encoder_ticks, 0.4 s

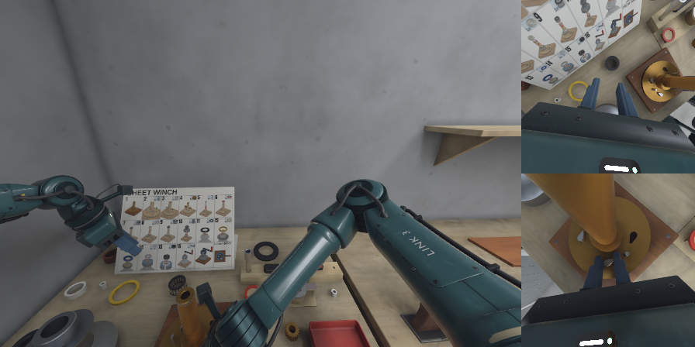R joints 96 19 -119 126 -136 58 85, 364 17 62, 40 33 -86, 64 -77 0, 20. L joints 116 39 -124 81 -52 57 -36, 574 183 205, 18 -38 -91, -89 -45 1, 31. Torso joints 433. Base. Head -18 19. Camera 118 -28 543, 90 -28 -33, -30 -95 0
3137,2268,699,3484,498,2708,3012,20,3369,2491,641,2970,1457,2695,1642,31,433,0,0,2048,1849,2270

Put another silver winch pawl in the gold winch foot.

3183,2276,722,3503,561,2709,2997,0,3370,2491,641,2969,1458,2696,1642,31,432,0,0,2048,1849,2270
